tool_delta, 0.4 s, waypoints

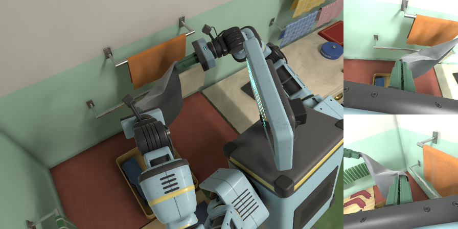R 6 633 634, -92 31 -24, -25 0 97, 2. L -127 626 431, -30 57 76, 93 0 37, 2. Base. Camera 1220, -3 83 55, 100 3 0

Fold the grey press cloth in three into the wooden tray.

R500500500500500500498 L500500500500500500498 B500500500
